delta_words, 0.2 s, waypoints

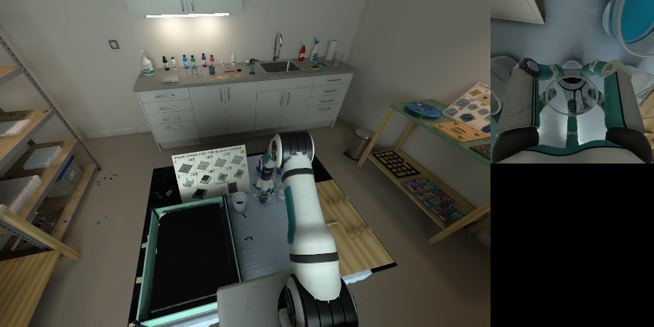R 109 891 662, 0 100 0, 83 0 -56, 61, tips 0 -38 146, 36 -12 146, 22 31 146, -23 32 146, -36 -12 146. Base. Camera 961, 0 70 72, 100 0 0

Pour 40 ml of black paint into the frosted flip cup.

R close 14t500504499i495502498m497496498r504496499l505502499 B500500500
